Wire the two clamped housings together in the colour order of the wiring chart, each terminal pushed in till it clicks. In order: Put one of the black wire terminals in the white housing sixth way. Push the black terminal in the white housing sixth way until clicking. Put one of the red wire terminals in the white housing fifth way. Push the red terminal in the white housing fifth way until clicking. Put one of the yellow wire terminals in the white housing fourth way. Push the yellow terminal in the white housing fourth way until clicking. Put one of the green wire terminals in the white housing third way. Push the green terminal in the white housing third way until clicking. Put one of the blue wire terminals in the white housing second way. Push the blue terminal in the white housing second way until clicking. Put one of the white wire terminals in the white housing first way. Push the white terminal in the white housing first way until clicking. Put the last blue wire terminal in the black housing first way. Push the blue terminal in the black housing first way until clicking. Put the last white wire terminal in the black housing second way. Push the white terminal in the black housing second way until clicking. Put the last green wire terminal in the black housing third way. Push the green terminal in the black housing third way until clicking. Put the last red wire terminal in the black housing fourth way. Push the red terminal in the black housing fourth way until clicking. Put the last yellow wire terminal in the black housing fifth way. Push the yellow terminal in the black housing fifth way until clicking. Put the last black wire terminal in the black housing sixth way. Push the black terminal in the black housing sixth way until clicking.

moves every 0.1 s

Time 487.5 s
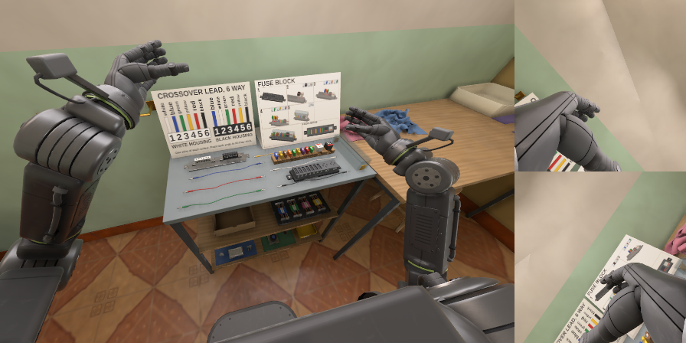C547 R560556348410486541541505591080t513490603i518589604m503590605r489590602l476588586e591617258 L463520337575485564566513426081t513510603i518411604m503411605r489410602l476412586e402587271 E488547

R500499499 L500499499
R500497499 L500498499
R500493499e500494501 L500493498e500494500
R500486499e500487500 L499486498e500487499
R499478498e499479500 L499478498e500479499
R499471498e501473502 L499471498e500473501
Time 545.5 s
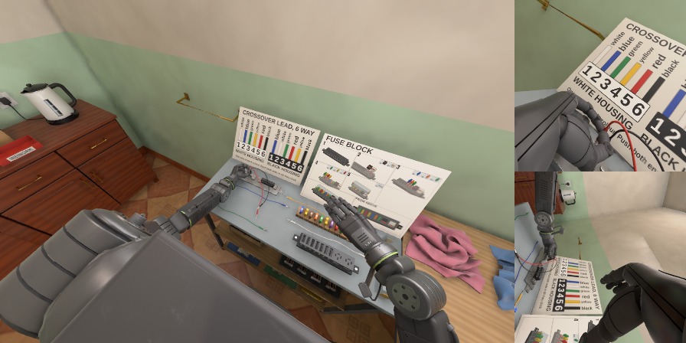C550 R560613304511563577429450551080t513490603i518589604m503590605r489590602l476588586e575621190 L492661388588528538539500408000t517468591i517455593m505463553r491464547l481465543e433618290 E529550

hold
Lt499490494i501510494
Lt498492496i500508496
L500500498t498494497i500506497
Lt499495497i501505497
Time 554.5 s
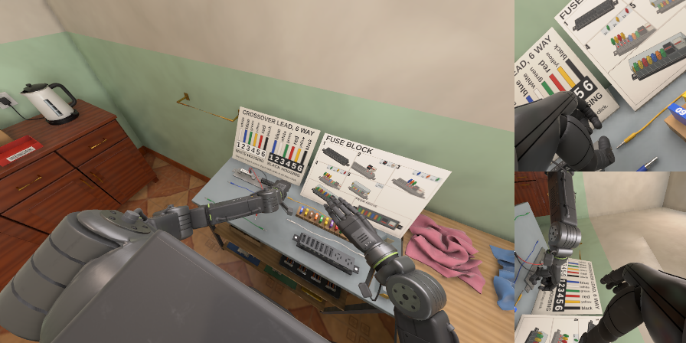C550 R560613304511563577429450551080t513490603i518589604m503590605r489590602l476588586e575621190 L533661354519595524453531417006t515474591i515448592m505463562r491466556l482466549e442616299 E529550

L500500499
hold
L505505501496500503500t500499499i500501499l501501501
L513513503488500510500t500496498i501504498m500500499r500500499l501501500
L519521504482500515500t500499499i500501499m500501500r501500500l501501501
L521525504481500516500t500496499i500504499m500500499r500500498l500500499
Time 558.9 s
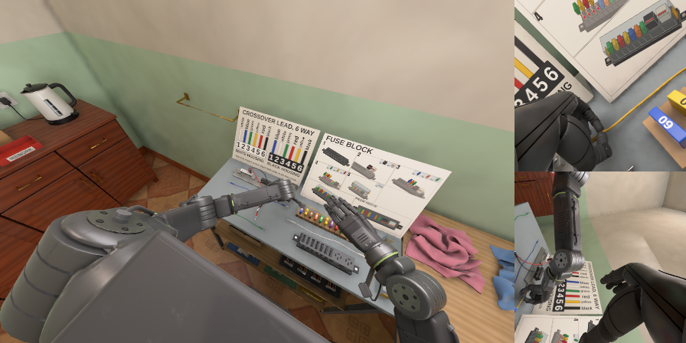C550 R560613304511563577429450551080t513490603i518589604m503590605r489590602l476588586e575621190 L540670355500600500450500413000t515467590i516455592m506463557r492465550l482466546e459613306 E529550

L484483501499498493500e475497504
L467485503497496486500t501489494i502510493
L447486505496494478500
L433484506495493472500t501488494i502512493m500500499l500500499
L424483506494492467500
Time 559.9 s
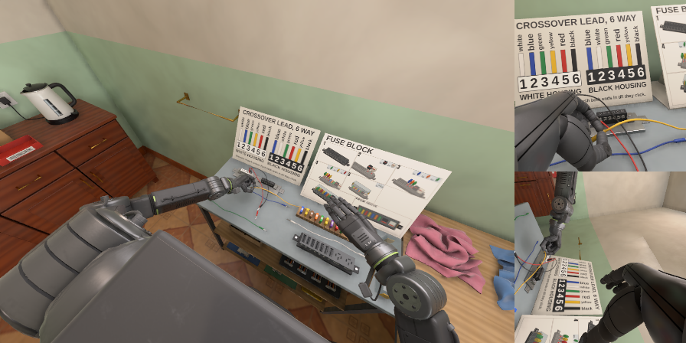C550 R560613304511563577429450551080t513490603i518589604m503590605r489590602l476588586e575621190 L495657359567574495476515404000t515467590i516455592m506463556r492465550l482466545e410599296 E529550

L440484517491484466500t503484490i504515489l500499499
L449485520489482468500
L460487523488480470500t503483489i504516488r500499499
L472488525486479472500
L485489528484477475500t503482488i504517487m500499499
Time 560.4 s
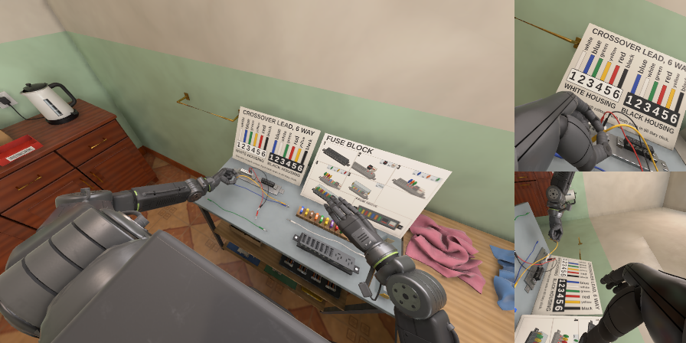C550 R560613304511563577429451551080t513490603i518589604m503590605r489590602l476588586e575621190 L479650368591540507506504400000t515467590i516455591m506463555r492464549l482465544e403591295 E529550

L497490531483476477500
L506492533483474478500t503481487i504518486r499500499
L512494533484473479500
L515497531487471480500t504480485i505519484m500500499l500500499e569579450
L514502527491470481500e598583443
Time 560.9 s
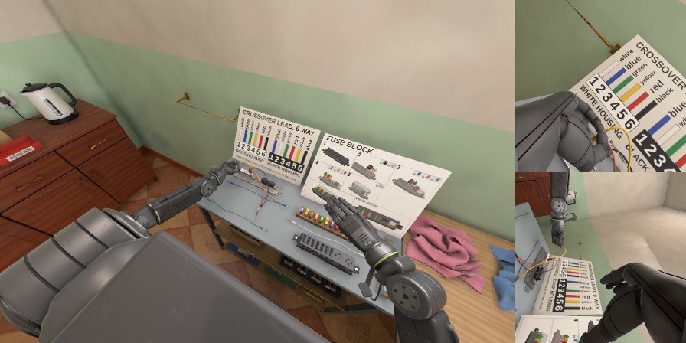C550 R560613304511563577429451551080t513490603i518589604m503590605r489590602l476588586e575621190 L483646383593516533536477410000t515467590i516455591m506462554r491465548l481465544e413607287 E529550

L511510521497467484500e616571447
L510518514502465487500t504479484i505519483m500500499r500499499
L512523508508466490500
L514524504511468493500
L513521501511473496500
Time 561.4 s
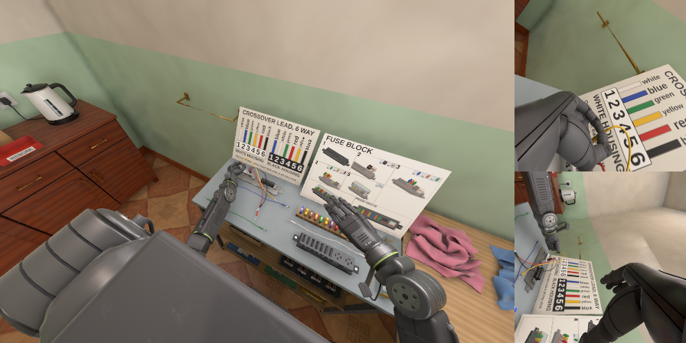C550 R560613304511563577429450551080t513490603i518589604m503590605r489590602l476588586e575621190 L485652390571498570567474431000t515467590i516455591m506462553r491464547l481465543e452626274 E529550

L511517500510478497500
L508510499
L505505499504492499500
hold
hold
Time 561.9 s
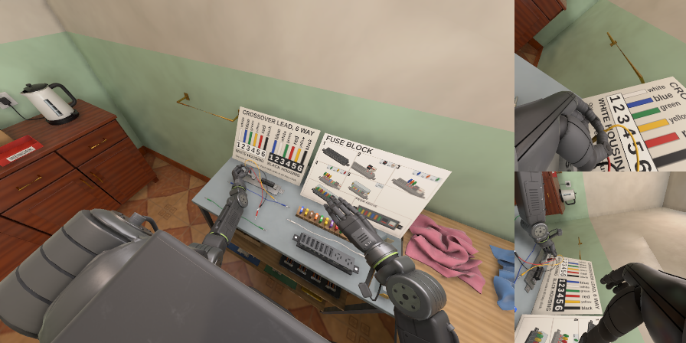C550 R560613304511563577429450551080t513490603i518589604m503590605r489590602l476588586e575621190 L487655390559491580577477440000t515467590i516455591m506462553r491464547l481465543e464626276 E529550

hold
hold
hold
hold
hold
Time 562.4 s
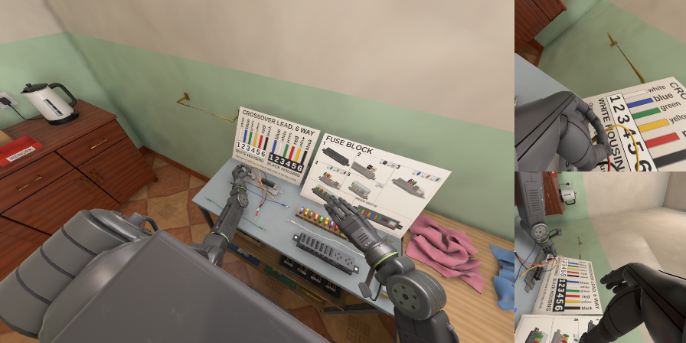C550 R560613304511563577429450551080t513490603i518589604m503590605r489590602l476588586e575621190 L487655390559491580577477440000t515467590i516455591m506462553r491464547l481465543e465626276 E529550

hold
hold
hold
hold
hold
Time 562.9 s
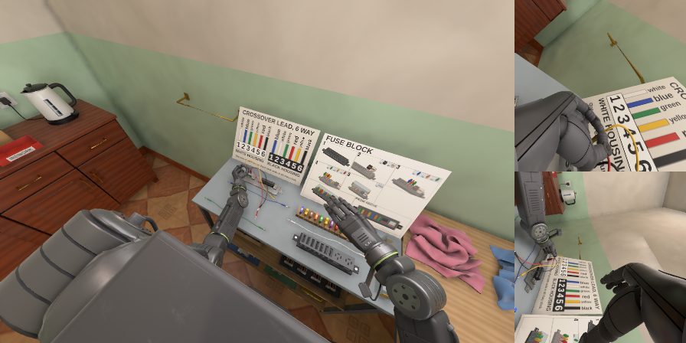C550 R560613304511563577429450551080t513490603i518589604m503590605r489590602l476588586e575621190 L487655390559491580577477440000t515467590i516455591m506462553r491464547l481465543e465626276 E529550

hold
hold
hold
hold
hold
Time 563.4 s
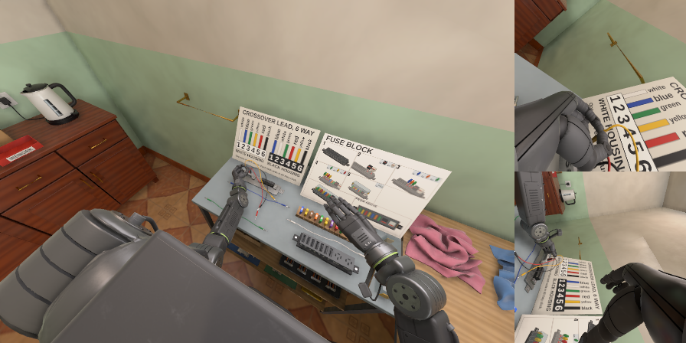C550 R560613304511563577429450551080t513490603i518589604m503590605r489590602l476588586e575621190 L487655390559491580577477440000t515467590i516455591m506462553r491464547l481465543e465626276 E529550

hold
L500502501
L501504502
L501505502
L501505501
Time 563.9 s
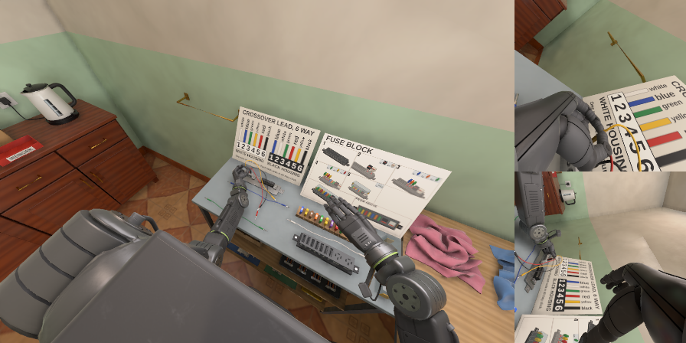C550 R560613304511563577429450551080t513490603i518589604m503590605r489590602l476588586e575621190 L488657391559491580577477440000t515467590i516455591m506462553r491464547l481465543e465626277 E529550

L500504500
L500504499
L500504499
L500504499
hold
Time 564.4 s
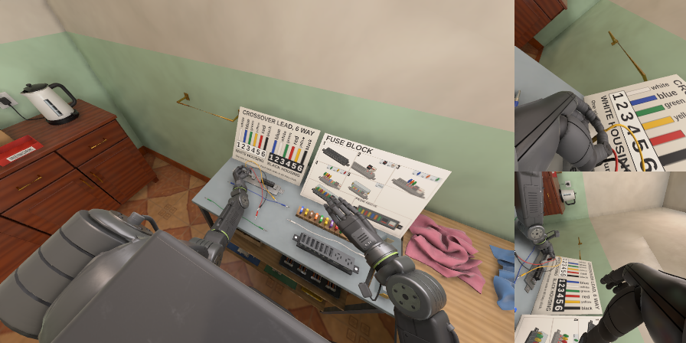C550 R560613304511563577429450551080t513490603i518589604m503590605r489590602l476588586e575621190 L488658391559490580577478440000t516467590i516455591m506462553r491464547l481465543e464625279 E529550

Lt503478483i505521483
hold
hold
L500502498499501501500t502481486i504518486
L500502498499503503500t502483488i504516488
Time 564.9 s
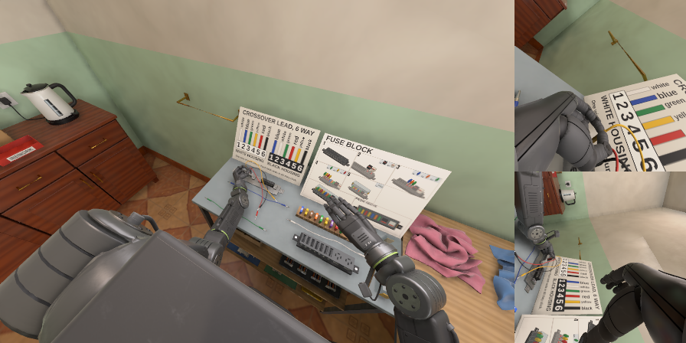C550 R560613304511563577429450551080t513490603i518589604m503590605r489590602l476588586e575621190 L488658391560491580577478440000t516467591i516455592m506462553r491464547l481465543e464625279 E529550

L499502498499508506500t501484490i503515490
L499501498499513510500t501486491i503514491
L499501498498518514500t501487492i503513492
L499500497498522518500i503512492
L498500497498525520500t501487492
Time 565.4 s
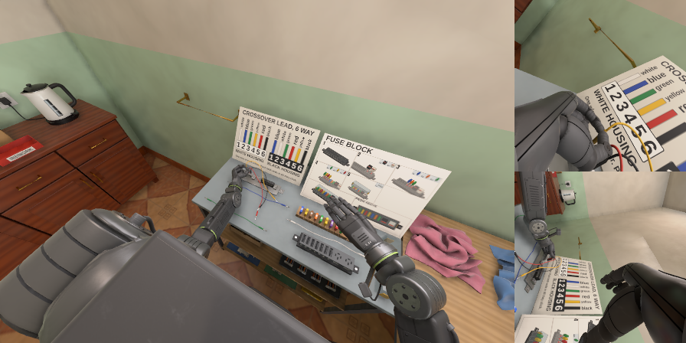C550 R560613304511563577429450551080t513490603i518589604m503590605r489590602l476588586e575621190 L489658391575503566566488426000t516467591i516455592m506462553r491464547l481465543e455625280 E529550

L499500497498527522500t500488493
L498500496497527521500i502511493
L498501496497525520500
L497502496498518515500
L497503498t500488493
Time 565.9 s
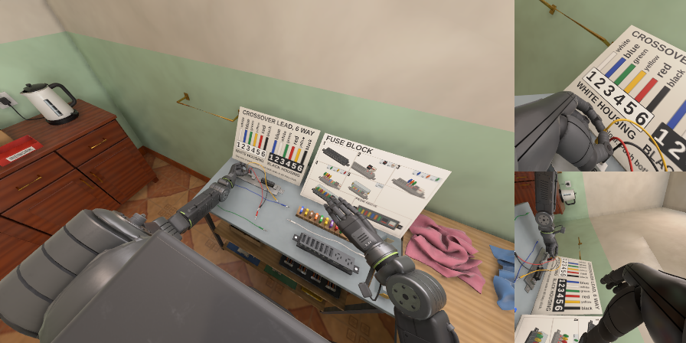C550 R560613304511563577429450551080t513490603i518589604m503590605r489590602l476588586e575621190 L489659389588526540542500409000t516468591i517455592m506462553r491464547l481465543e434618289 E529550

L498503498
L500504498
L500504498
hold
L499502499
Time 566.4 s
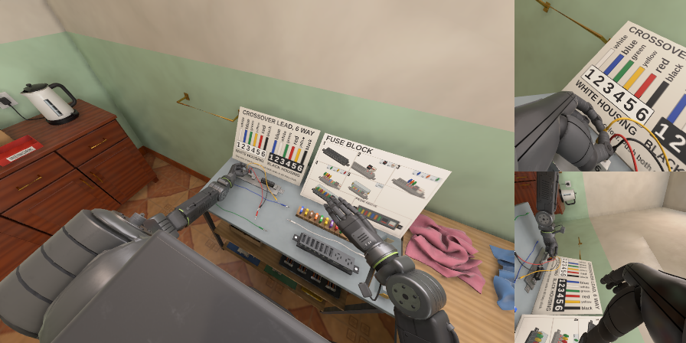C550 R560613304511563577429450551080t513490603i518589604m503590605r489590602l476588586e575621190 L489660389588527538539501408000t517468591i517455592m506462553r491464547l481465543e432616291 E529550

hold
hold
hold
hold
L500501498t499491495i500508495
Lt499493496i500507496
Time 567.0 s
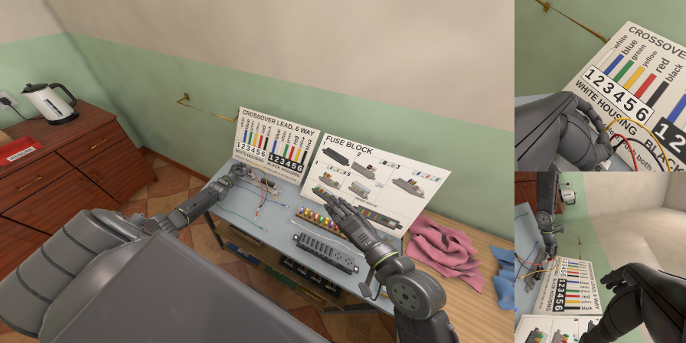C550 R560613304511563577429450551080t513490603i518589604m503590605r489590602l476588586e575621190 L489660389588527538539501408000t516468591i516455593m506462553r491464547l481465543e432616291 E529550

Lt499494497i501506497
L500500498t499495497i501505497m500500501
Lt499496497i501504497m500500502r500501501l501500501
Lt498496498i500504498m500501503r500501502l501501502
Lt499496498i501503498m500501503r500501503l501501503
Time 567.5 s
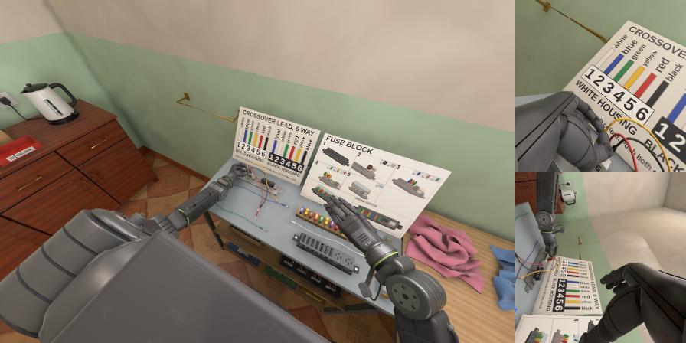C550 R560613304511563577429450551080t513490603i518589604m503590605r489590602l476588586e575621190 L489660389588528538539500408000t516468591i516455593m506463555r491465548l482466544e432617291 E529550

Lt499497498m500501503r500501503
L500499498m500500503r500501503l500500502
L500497499l500500502
L500495499t499497499i500503499m500500502
L501492499r500500501
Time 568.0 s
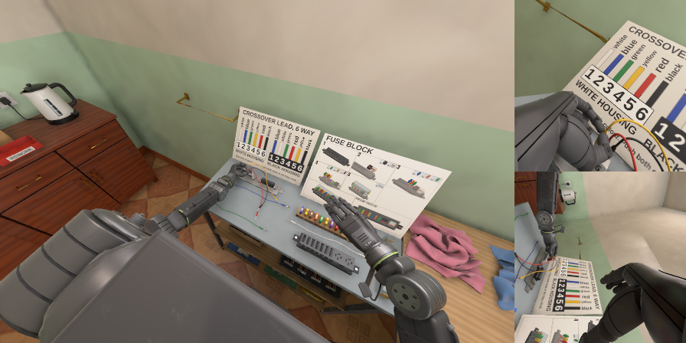C550 R560613304511563577429451551080t513490603i518589604m503590605r489590602l476588586e575621190 L489660389588528538539500408000t515469591i516455592m506463559r491466552l482466547e432617290 E529550

L501490500r500500501
L502490500m499500501
Ll501500501
Li500502499r500500501
L501498499m500500501
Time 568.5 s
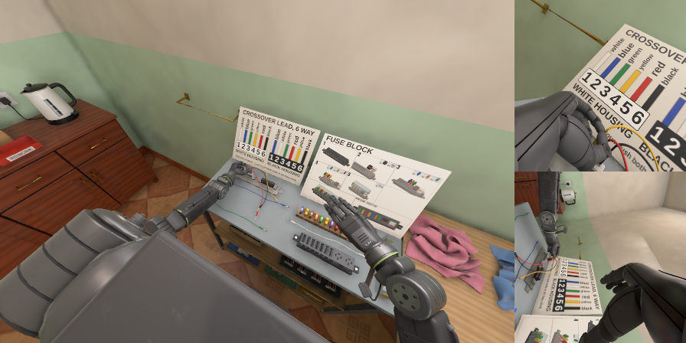C550 R560613304511563577429450551080t513490603i518589604m503590605r489590602l476588586e575621190 L490657389588528538539500408000t514467591i516456592m505464560r491466553l482467548e431617290 E529550

hold
hold
hold
Lt501496498i501503498
Lt501494497i501505497m500500498r500500498l500500498
Lt501493496i501506496m500500497
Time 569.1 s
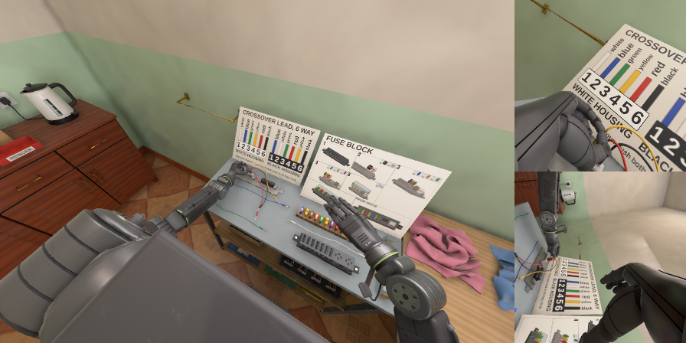C550 R560613304511563577429451551080t513490603i518589604m503590605r489590602l476588586e575621190 L490657389588528538539500408000t515467591i516456592m505464560r491466553l482467548e431617289 E529550

L500499499t501492496i501507496r500500498
L500501499m500500497r500500498l500500498
L499503499r500500498
L499505499t501493496i501506496m500500497r500500498l500500498
L498508498r500500498l500499498
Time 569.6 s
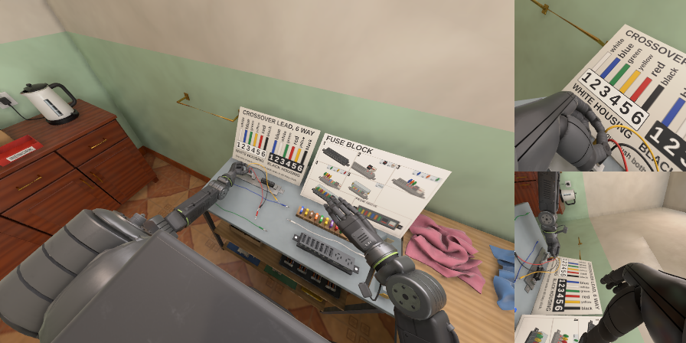C550 R560613304511563577429450551080t513490603i518589604m503590605r489590602l476588586e575621190 L490657389588527538539501408000t514466591i516457592m505464556r492466550l482466545e432617290 E529550

L498510498t501492496i501507496m500500498r500499498
L499511498t501491495i502508495m500499498r500499498l500499498
L499511498t501489494i502509494
L499511498t501488493i502510493r500499499
L499508499t502487492i503511492
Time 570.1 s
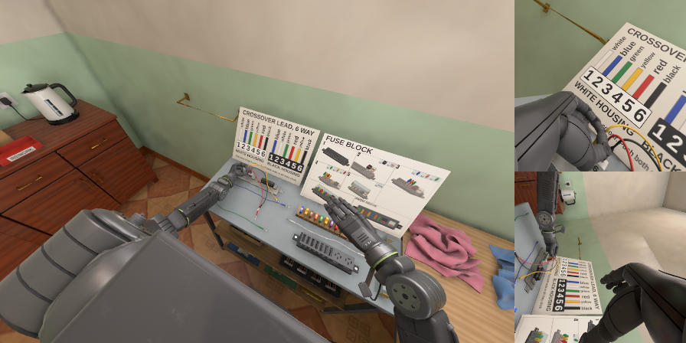C550 R560613304511563577429450551080t513490603i518589604m503590605r489590602l476588586e575621191 L489659389588527538539501408000t515466591i516457592m505463553r492465548l482465543e432617291 E529550

Li503512492r500499499
Li502512492
hold
hold
L499504499
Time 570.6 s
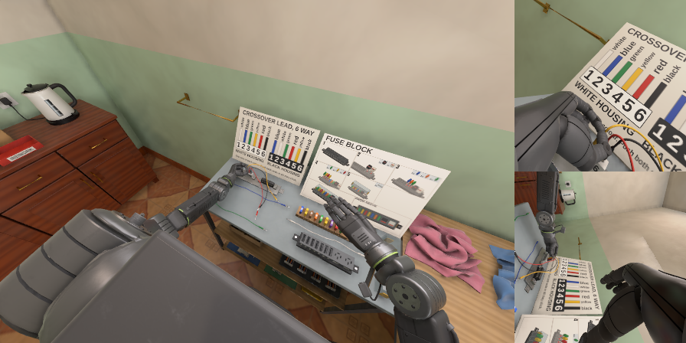C550 R560613304511563577429450551080t513490603i518589604m503590605r489590602l476588586e575621191 L489659390588527538539501408000t515466590i516457591m505463553r492464547l482465543e432617292 E529550

L500501500
L500499500
L500497500
L500496499
L499495499
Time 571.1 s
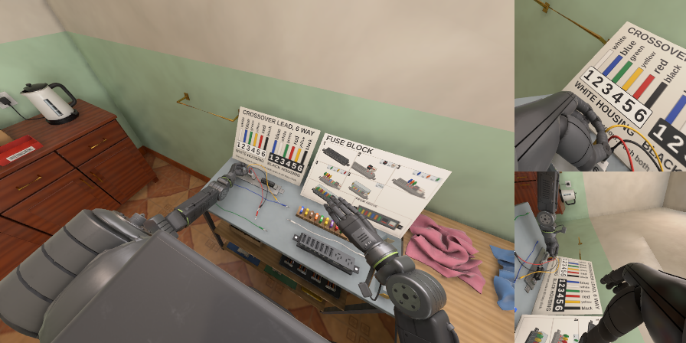C550 R560613304511563577429451551080t513490603i518589604m503590605r489590602l476588586e575621190 L490659389588528538539500408000t515466591i516457592m505463553r492464547l482465543e432617290 E529550

Lt501490494i501508494
Lt502489493i502510493
L500497499t502487492i502511492
Lt502486491i502512491
hold
